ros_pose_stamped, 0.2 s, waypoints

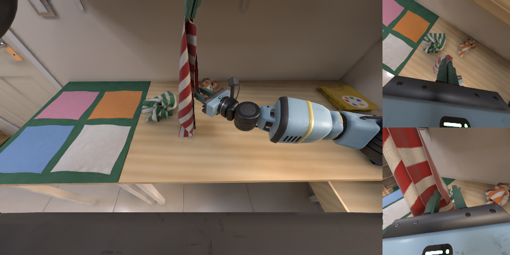R 610 -26 1001, 72 69 -8, 69 -72 0, 30. L 565 2 1247, 57 21 -79, 34 -94 -1, 2. Base. Head 0 52. Camera 189 0 1306, 62 0 -78, 0 -100 0
right_pose: {position: {x: 0.6095, y: -0.0258, z: 1.0013}, orientation: {x: -0.681, y: -0.276, z: -0.630, w: 0.252}}
right_gripper: {position: 0.0298}
left_pose: {position: {x: 0.5654, y: 0.0021, z: 1.2468}, orientation: {x: -0.932, y: -0.165, z: -0.317, w: 0.059}}
left_gripper: {position: 0.0019}
base: {forward: 0.0000, left: 0.0000, turn_left: 0.000}
head: {pan: 0.000, tilt: 0.899}

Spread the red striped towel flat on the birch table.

right_pose: {position: {x: 0.6090, y: -0.0263, z: 1.0013}, orientation: {x: -0.682, y: -0.276, z: -0.630, w: 0.251}}
left_pose: {position: {x: 0.5652, y: 0.0022, z: 1.2471}, orientation: {x: -0.932, y: -0.165, z: -0.317, w: 0.059}}
left_gripper: {position: 0.0027}
